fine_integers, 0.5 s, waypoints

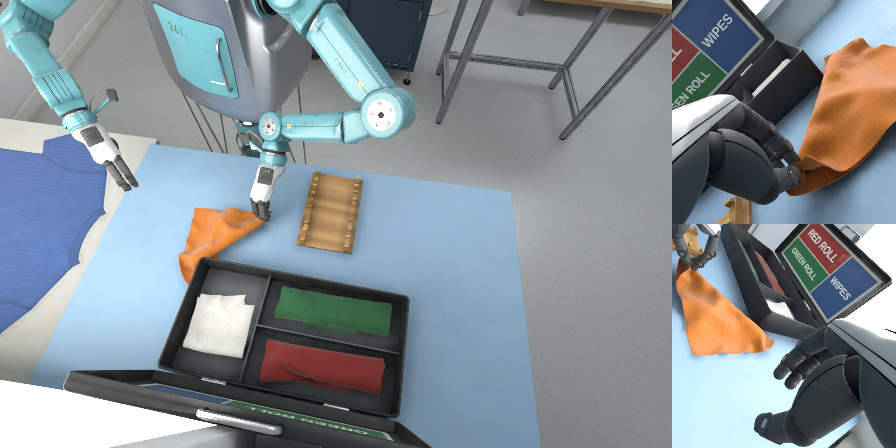R 442 -21 978, 10 18 -98, 46 86 21, 39, tips 15 20 124, 21 74 126, 4 74 126. L 334 286 892, 20 6 -98, -94 -27 -21, 0, tips 15 -44 122, 22 -56 125, 4 -55 124. Base. Camera 655 634 1683, -43 -19 -89, -46 89 3
44212,-2144,97756,7436,29817,3091,3907,1481,1994,12443,2116,7395,12561,386,7406,12552,33368,28577,89242,-23659,17917,-1898,0,1510,-4386,12182,2154,-5643,12495,389,-5499,12419,0,0,0

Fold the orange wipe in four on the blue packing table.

44183,-2160,97773,7434,29814,3096,3931,1490,1967,12445,2111,7363,12557,390,7374,12546,35769,27817,89239,-23183,18577,-1965,0,1674,-5596,11677,2041,-4522,12063,438,-5195,12289,-840,-1100,505
